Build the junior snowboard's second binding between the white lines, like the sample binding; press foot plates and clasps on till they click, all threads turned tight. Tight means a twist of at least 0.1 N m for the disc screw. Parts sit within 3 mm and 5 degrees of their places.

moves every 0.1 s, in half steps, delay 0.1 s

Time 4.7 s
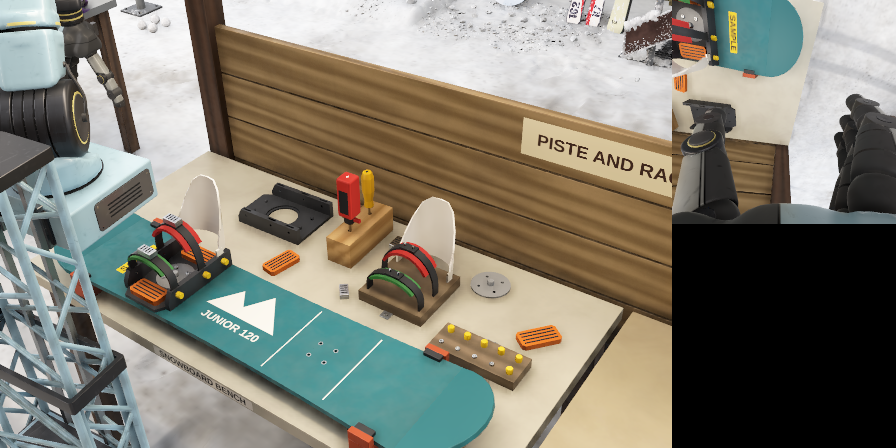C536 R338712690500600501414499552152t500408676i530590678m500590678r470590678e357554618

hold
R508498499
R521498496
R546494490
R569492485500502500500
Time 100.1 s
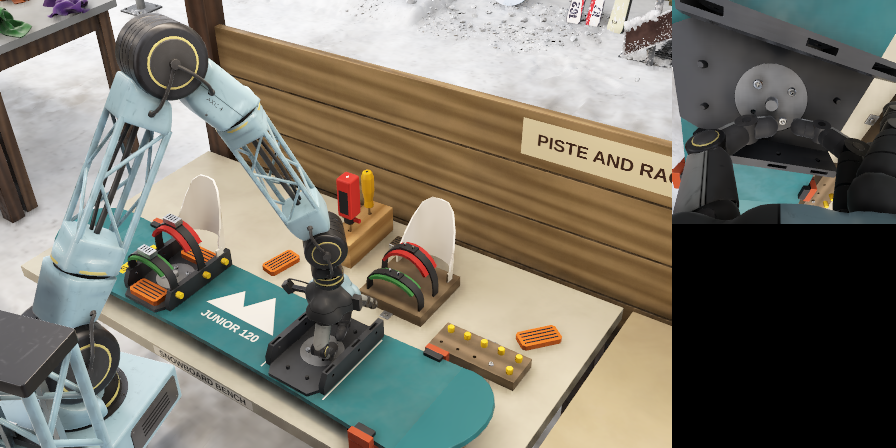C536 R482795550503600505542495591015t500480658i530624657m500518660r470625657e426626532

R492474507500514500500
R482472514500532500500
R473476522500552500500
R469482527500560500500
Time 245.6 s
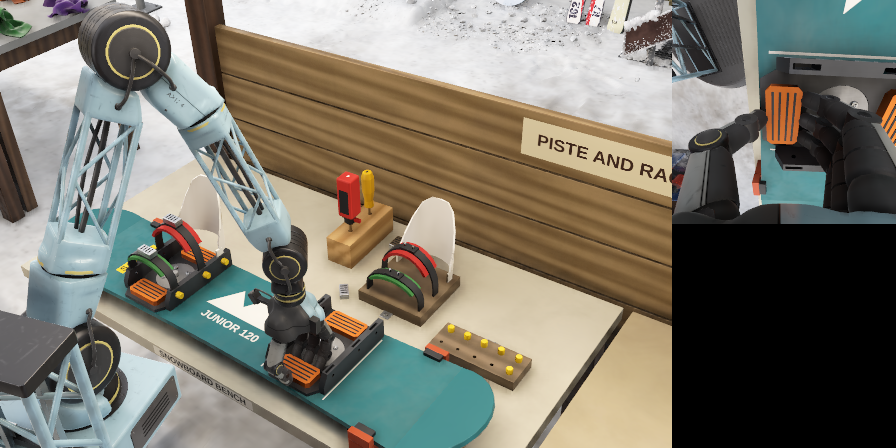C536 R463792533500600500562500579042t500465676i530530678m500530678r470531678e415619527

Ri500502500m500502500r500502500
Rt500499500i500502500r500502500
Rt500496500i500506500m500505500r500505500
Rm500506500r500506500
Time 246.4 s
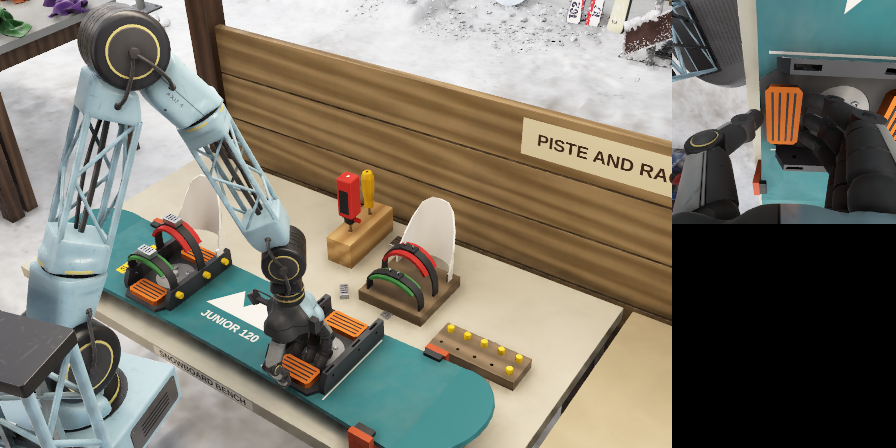C536 R463792533500600500562500579053t500460676i530535677m500536677r470536677e414619527

R500486500
R498478499i500501500r500500501
R498478499t500503500i500497500m500497500r500497500
R500484500t500507500i500493500m500493500r500493500
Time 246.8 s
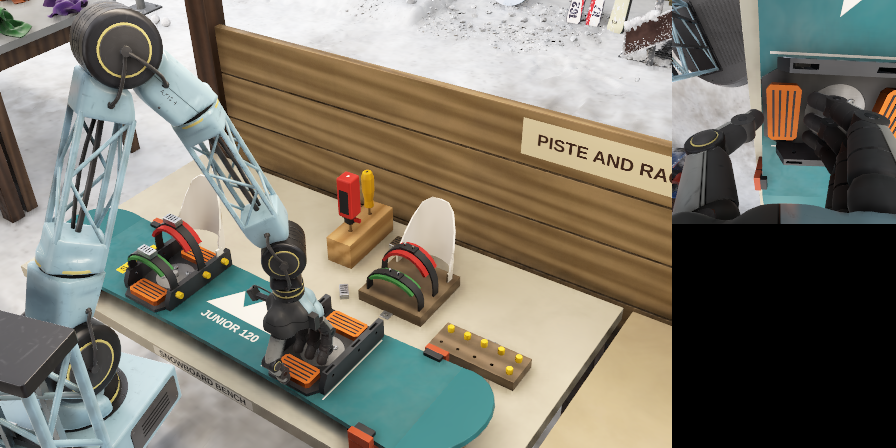C536 R463789533500600500562500579054t500460676i530538678m500538678r470539678e412618526

R499492502t500510500i500490500m500490500r500490500
R499496502502500501500t500512500i500488500m500488500r500488500
Rt500512500i500489500m500488500r500488500
Rt500512500i500488500m500488500r500488500
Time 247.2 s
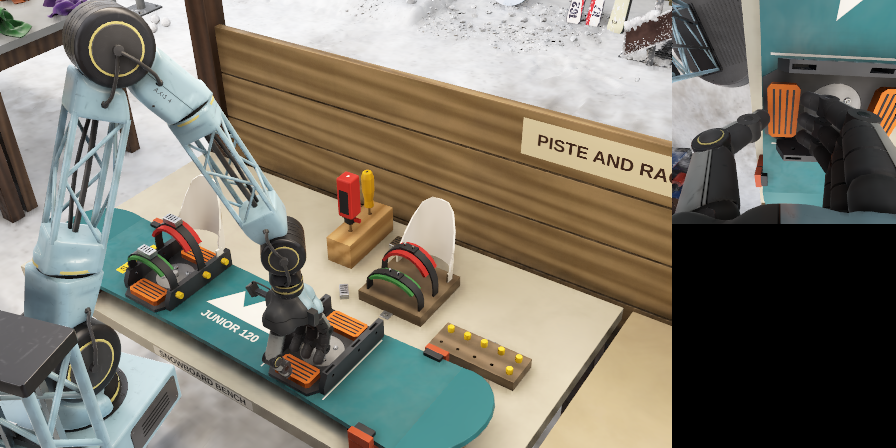C536 R463788533500600500562500579034t500470676i530528678m500527678r470528678e410616525

Rt500503499i500499499m500498499r500498499
Rt500515495i500492498m500493498r500492498
Rt500502500i500499500m500498500r500498500
Rt500503501i500497501m500497501r500496501
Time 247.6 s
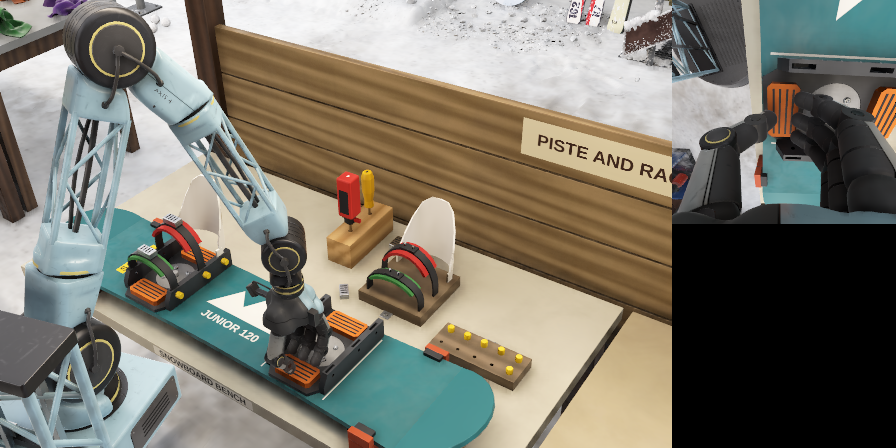C536 R463788533500600500562500579015t500481674i530520677m500519677r470520677e410616524

Ri500498501m500499501r500498501
Rt500509497i500495499m500495499r500494498
R500506500t500500501i500499500m500499500r500499500
R500514500i500499500
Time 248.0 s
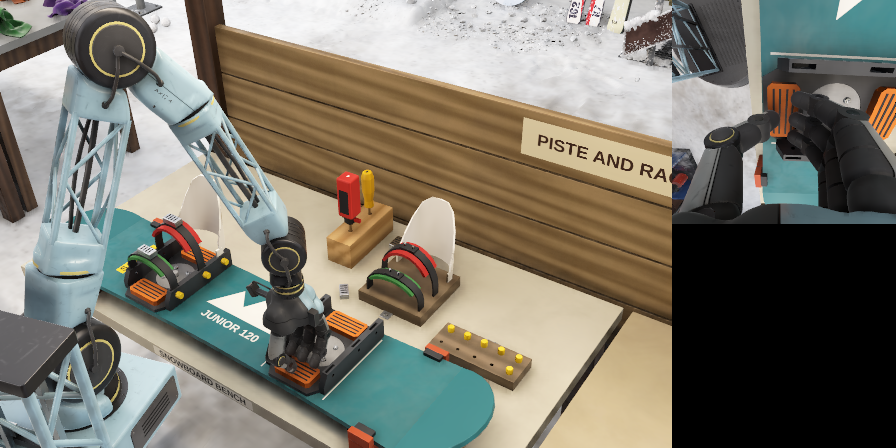C536 R463788533500600500562500579008t500484674i530516677m500516677r470516677e410616524

R500522500t500496502
R501526498
R498534499t500497501
R501536498i500500501
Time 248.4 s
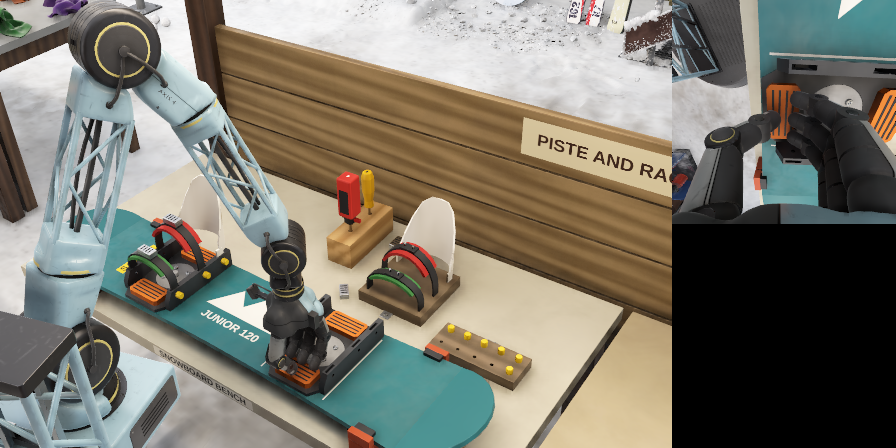C536 R463789534500600500562500579009t500483675i530516677m500515677r470516677e412617525

R500536497i500502501m500502501r500502501
R500536497t500502500i500500501m500500501r500500501
Rt500507499i500497500m500497500r500497500
Rt500512496i500494499m500494499r500494499
Rt500514495i500493498m500493498r500493498
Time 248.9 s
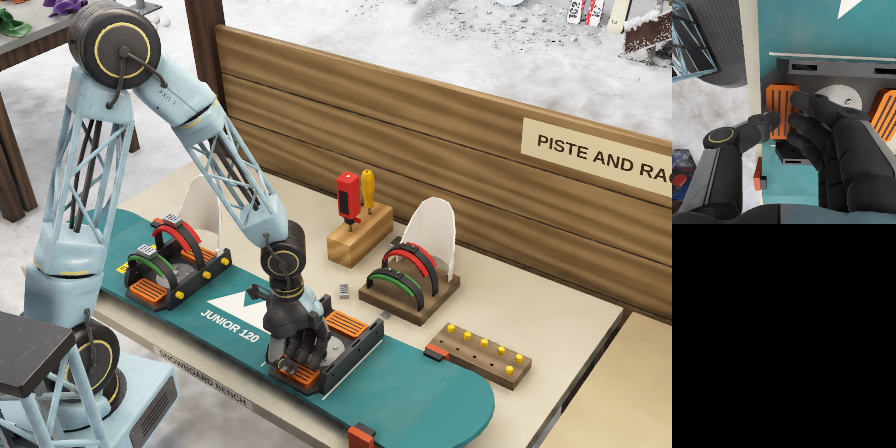C536 R463789534500600501562499579009t500483674i530516677m500515677r470516677e412617525

R500528497t500508497i500497499m500498499r500498499
R496516492t500489502i500509502m500510502r500510502
R495492491t500477504i500517503m500518503r500518503
R496466495t500475504i500518503m500519503r500519503
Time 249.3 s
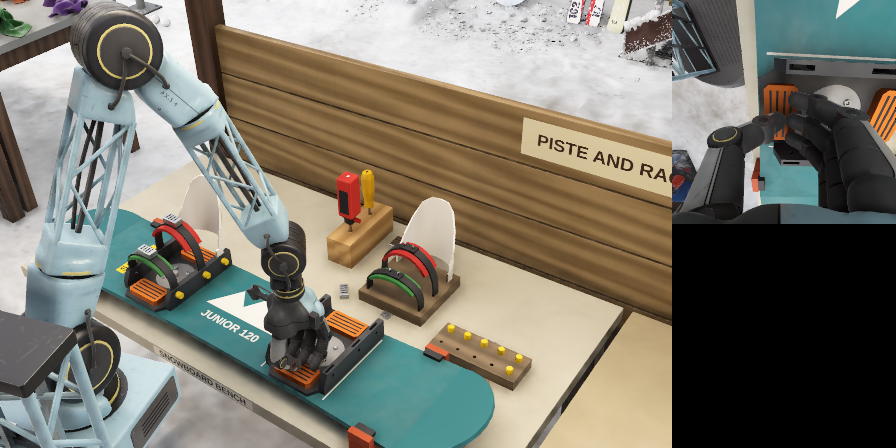C536 R463790534500600501562499579004t500488672i530516675m500515675r470515675e413617525

R501450498t500482503i500514502m500515502r500514502
R500446500t500491502i500506501m500506501r500506501
R500464500t500497501r500501501
R502482501i500499500m500499500
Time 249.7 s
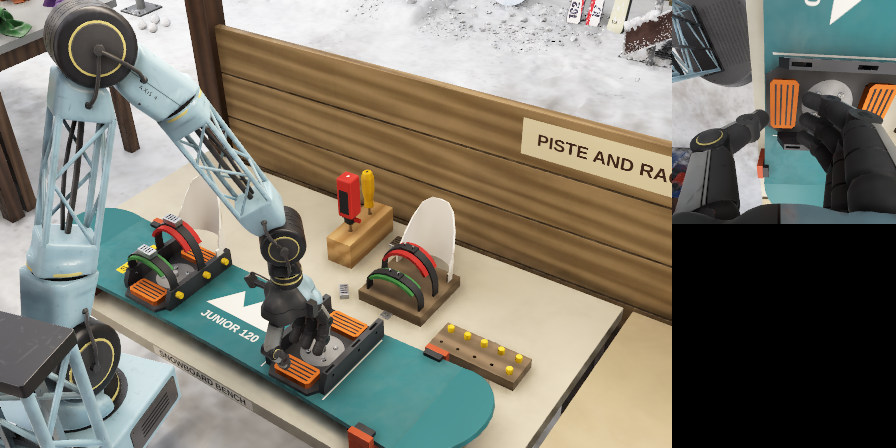C536 R463781533500600501562499579041t500467676i530531678m500532678r470531678e405614520

Rr500499500
hold
hold
R500500500t500498501i500503501m500502501r500504501
Rt500485505i500524504m500515504r500524504
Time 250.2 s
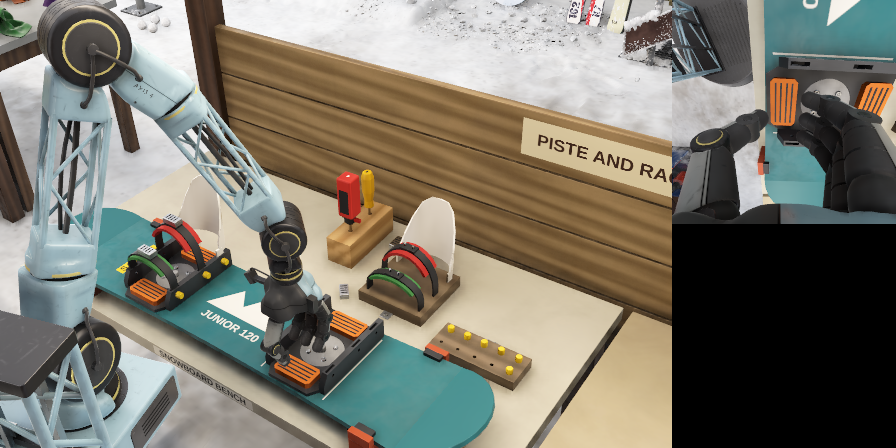C536 R463779533500600500562500579041t500467676i530531678m500531678r470531678e403613519

Rt500464506i500554501m500536505r500554501
Rt500450501i500572490m500551500r500571490
Rt500454496i500571476m500546496r500570476
hold
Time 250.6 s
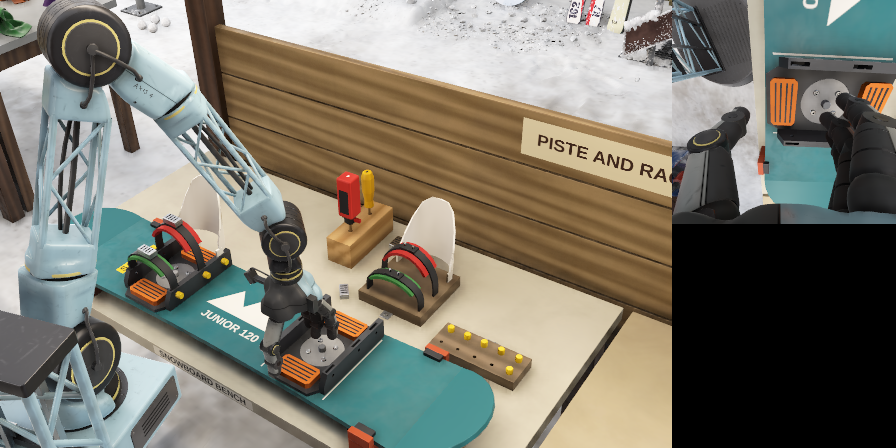C536 R463779533500600500562500579117t500431682i530590678m500571683r470590678e403613519

Rt500484495r500523485
Rr500509492
Ri500505496
R503500502500498500500t500498499m500499500r500502498
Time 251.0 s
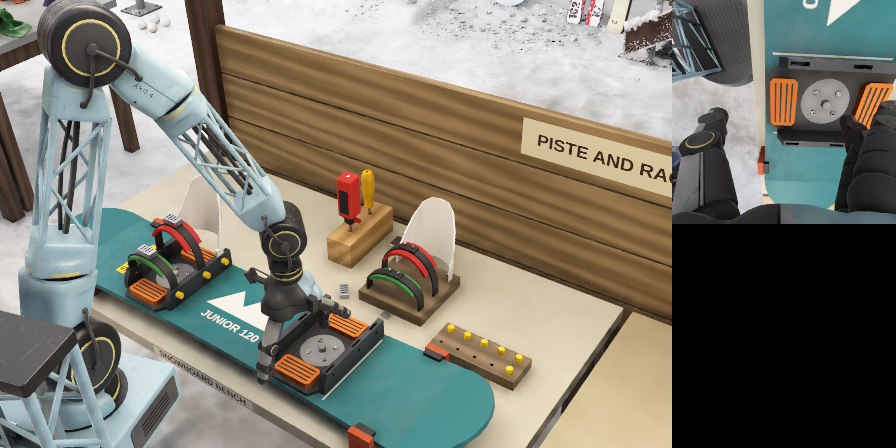C536 R463779533500600500562500579152t500409677i530621660m500590678r470623658e403613519

R509500512500492500500i500503497
R522498527500482500500
R537496544500470500500
R552496560500456500500e525518537
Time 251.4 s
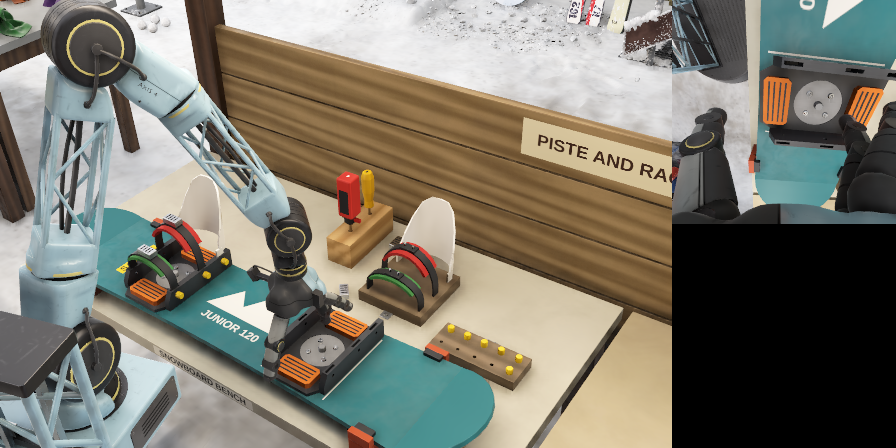C536 R466779537500600500555500584152t500408676i530625657m500589679r470625657e404613520

R566494579500444500500
R574494590500436500500
R578494596500432500500
R581496595502430501500
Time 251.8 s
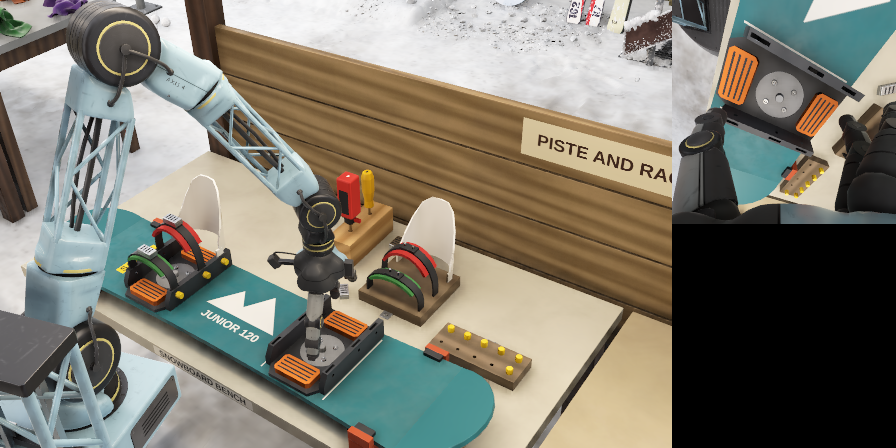C536 R479778553500600499517501599152t500408676i530625657m500589679r470625657e411618528

R581500598503432500500
R582506596503432500500
R581514595501432498500
R578522596503432500500
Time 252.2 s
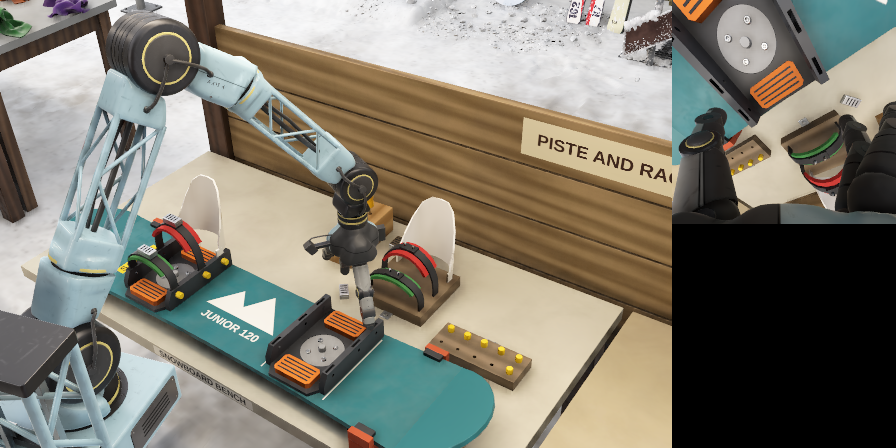C536 R496778573499600499468501595152t500408676i530625657m500589679r470625657e422626536

R574530590503436500500e566560539
R569534581503442500500e560560537
R556534568501452498500
R540528549501466498500
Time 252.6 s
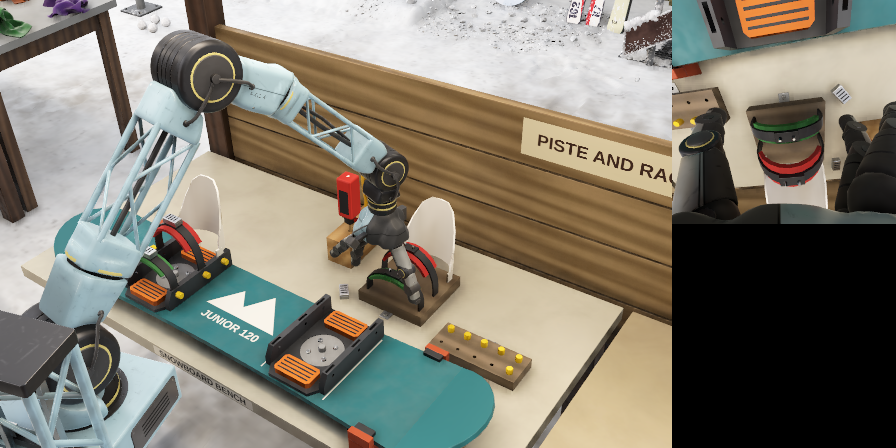C536 R510784591499600499431500572152t500408676i530625657m500589679r470625657e436638544

R525522530502480497500
R512514514504488498500
R506508505
R501504498
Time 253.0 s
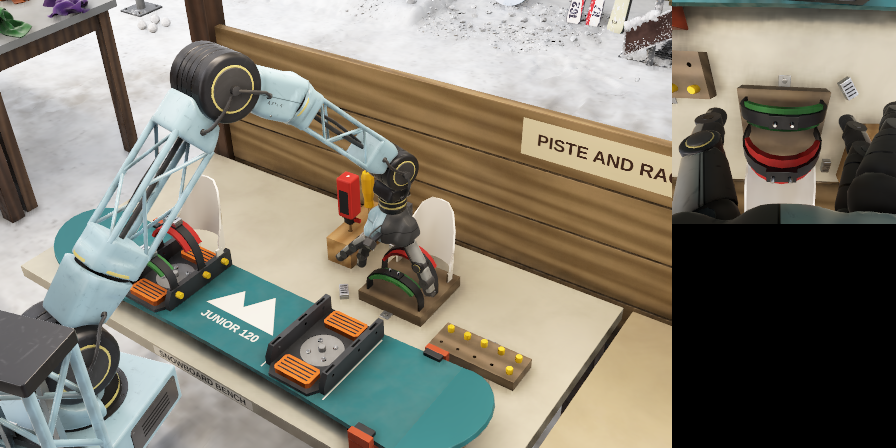C536 R515788597500600500421500562152t500408676i530625657m500589679r470625657e442644547

hold
R497500500
hold
hold
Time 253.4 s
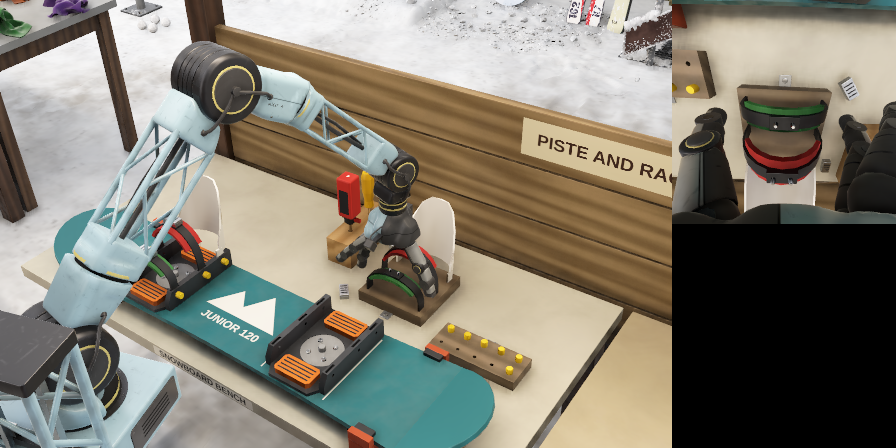C536 R515788597500600500421500561152t500408676i530625657m500589679r470625657e443645547

R499506502
R499514502
R497528500
R497536500
R497536500
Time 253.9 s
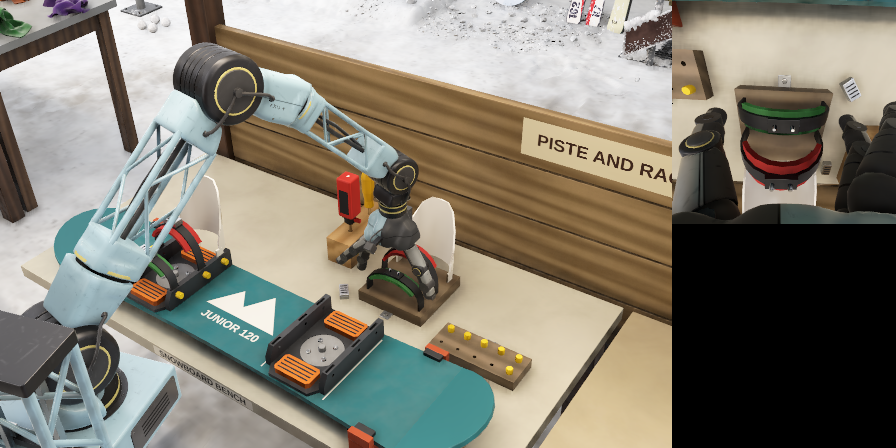C536 R515790597500600500421500561152t500408676i530625657m500589679r470625657e443646548

R499530502
R500522500
R500514500
hold
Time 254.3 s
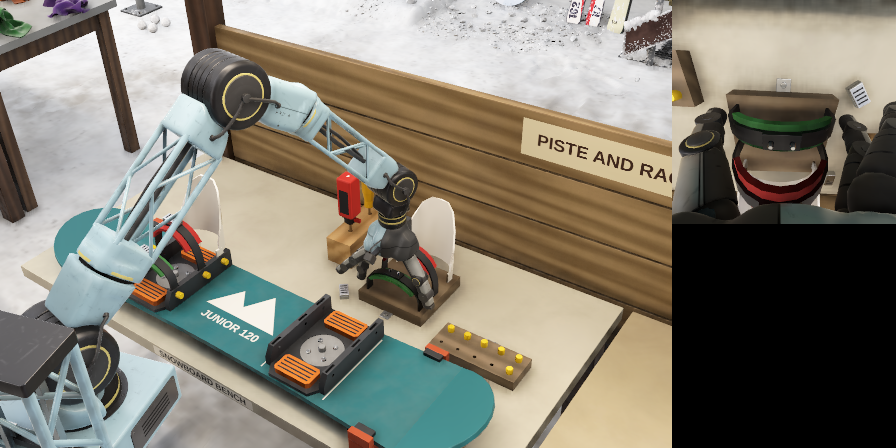C536 R514798597500600500421500561152t500408676i530625657m500589679r470625657e446649549

hold
R500500500t500502500m500499500
Rt500505500m500496500
hold
Rt500504499m500496499
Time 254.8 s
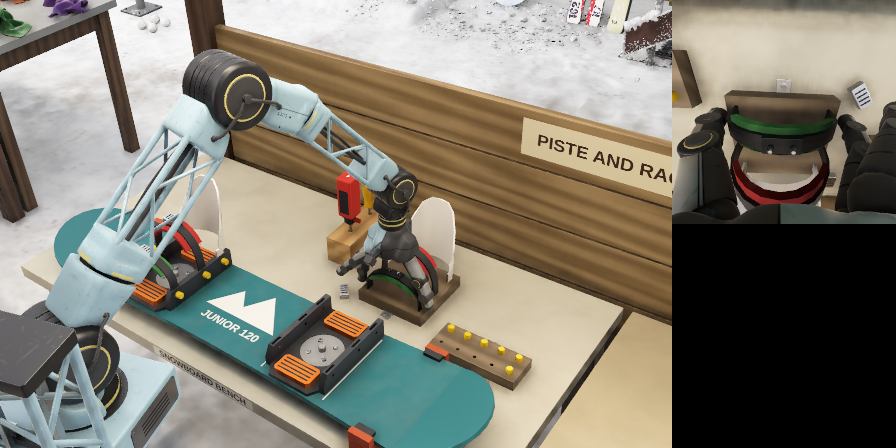C536 R514798597500600500421500561152t500412676i530625657m500586679r470625657e446650550

Rt500504499m500497499
Rm500496500
Rt500502500m500495500
Rt500498500m500495500
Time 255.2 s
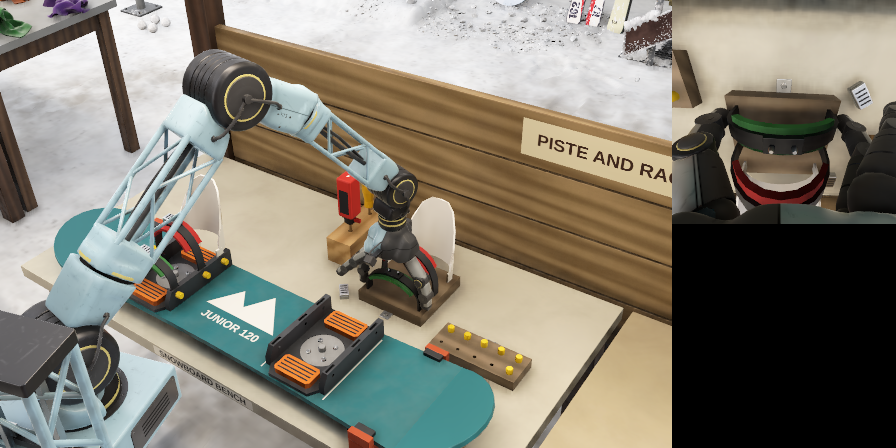C536 R515798597500600500421500561144t500415675i530625657m500582678r470625657e446650549

Rm500496500
Rt500509503i500498501m500489503r500499501
Rt500528505i500493506m500464504r500494505
Rt500544504i500493506m500440498r500493506
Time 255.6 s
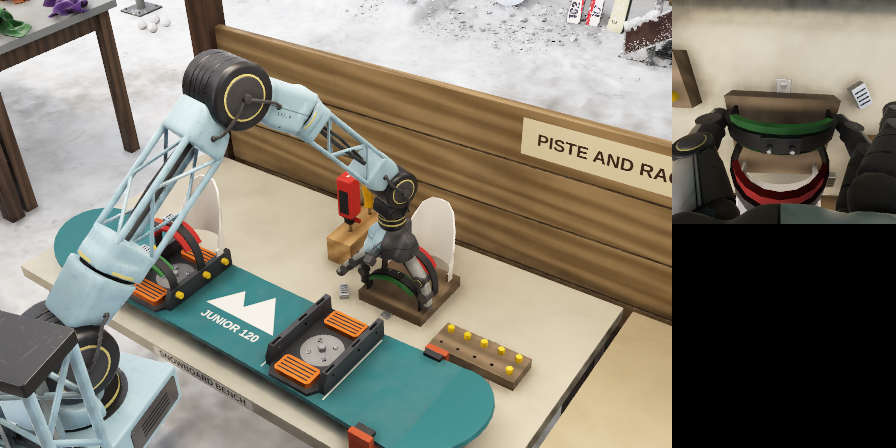C536 R514798597500600500421500561139t500415676i530623658m500578679r470624657e446650550

Rt500547503i500492506m500432495r500492506
Rt500547502i500492506m500431493r500492506
Ri500492506r500492506
Ri500492505r500492505
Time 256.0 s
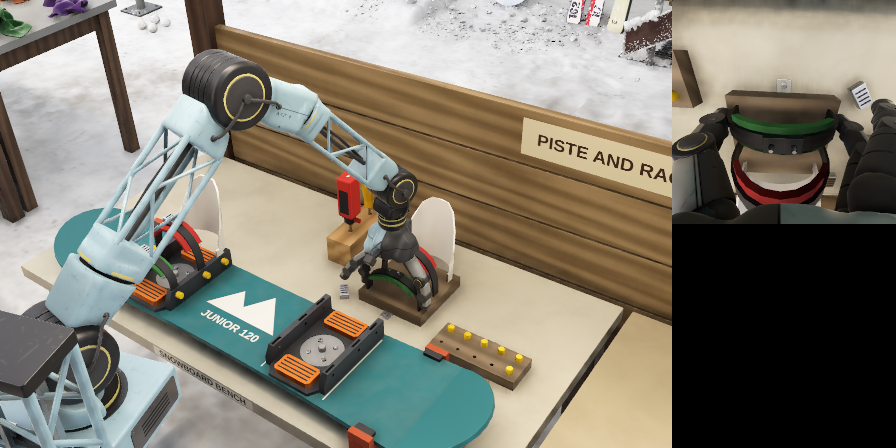C536 R515798597500600500421500561136t500418677i530614665m500578679r470615664e446649550

Ri500492505m500430493r500492505
Ri500492505r500492505
R499496502i500492505r500492505
R500492500i500492505r500492505
